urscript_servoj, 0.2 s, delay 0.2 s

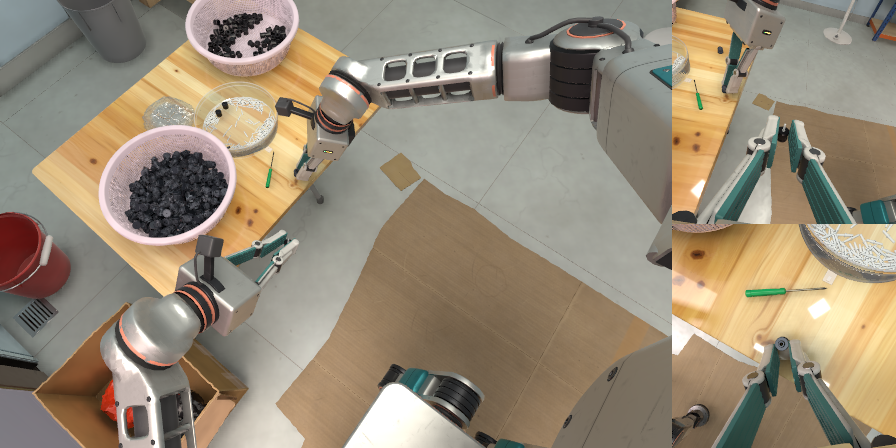R joints 52 49 -70 76 -124 57 -32, 623 -375 573, 26 22 -94, 65 -76 0, 13. L joints 31 -3 -41 82 -144 76 104, 501 -186 711, 0 -84 -55, -100 0 0, 13. Torso joints 223. Camera 275 -33 1383, 24 -32 -92, -79 -61 0
servoj([0.9026, 0.8577, -1.2239, 1.3281, -2.1634, 0.9894, -0.5559]) # right
rq_move(232) # right
servoj([0.5459, -0.0504, -0.7078, 1.4296, -2.5115, 1.3280, 1.8238]) # left
rq_move(232) # left
set_torso([0.223])

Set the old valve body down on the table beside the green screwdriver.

servoj([0.9039, 0.8536, -1.2241, 1.3175, -2.1522, 0.9932, -0.5681]) # right
rq_move(205) # right
rq_move(255) # left
